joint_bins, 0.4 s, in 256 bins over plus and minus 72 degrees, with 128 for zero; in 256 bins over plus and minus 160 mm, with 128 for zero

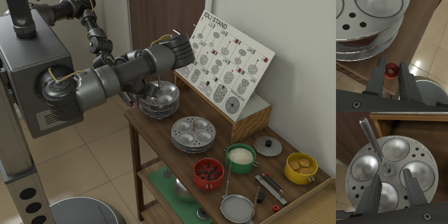R joints 98 4 -120 128 -70 -62 10, 491 -27 1000, 70 32 -64, 42 -91 0, 34. L joints 79 36 -121 126 -10 -31 -102, 407 51 919, 25 -67 -70, -94 -35 0, 21. Torso joints 805. Base. Camera -102 -1129 1962, 38 65 -65, 86 -51 0

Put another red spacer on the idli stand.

122 173 142 139 152 130 71 79 154 125 132 142 109 127 163 0 128 128 128 128
